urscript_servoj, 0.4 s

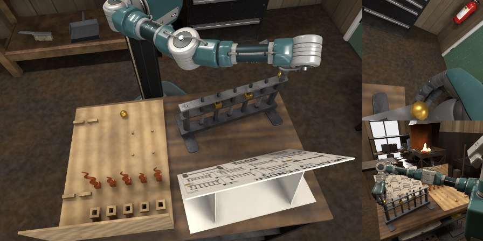R joints 95 3 -71 32 113 -97 -75, 634 61 195, 0 0 -100, -35 93 0, 21, tips 15 29 124, 24 65 125, 6 64 126, -10 40 63, -21 40 57. Torso joints 563. Base. Camera 799 -569 823, -39 36 -85, 72 70 -4
servoj([1.6570, 0.0461, -1.2428, 0.5599, 1.9739, -1.6892, -1.3139])
rq_move(198)
set_thumb([0.015, 0.029, 0.124])
set_index([0.024, 0.065, 0.125])
set_middle([0.006, 0.064, 0.126])
set_ring([-0.010, 0.040, 0.063])
set_little([-0.021, 0.040, 0.057])
set_torso([0.563])
set_base([0.000, 0.000, 0.0000])

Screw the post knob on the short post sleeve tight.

servoj([1.6320, 0.2743, -1.3061, 1.0274, 1.8810, -1.3395, -0.6965])
rq_move(239)
set_thumb([0.017, 0.044, 0.120])
set_index([0.023, 0.058, 0.123])
set_middle([0.006, 0.056, 0.123])
set_ring([-0.010, 0.040, 0.058])
set_little([-0.021, 0.040, 0.054])
set_base([0.000, 0.000, 0.0001])
